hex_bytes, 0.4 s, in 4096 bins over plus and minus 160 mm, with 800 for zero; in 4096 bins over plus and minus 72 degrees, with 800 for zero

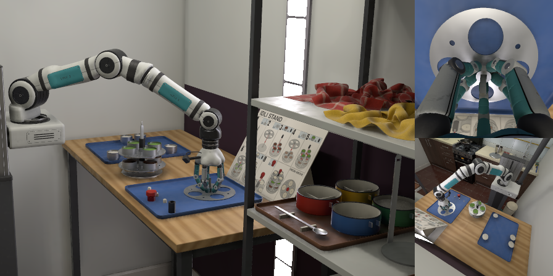R 21 683 2017, 0 100 0, 40 0 92, 24, tips 0 -20 147, 19 -6 148, 12 16 147, -12 16 147, -19 -6 148. Base. Camera 707, 0 24 97, 100 -2 0

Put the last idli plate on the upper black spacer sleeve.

7F87FC7E6800800800F638008977AB73384077D78E75E78287576778B8CA83D77B800800800
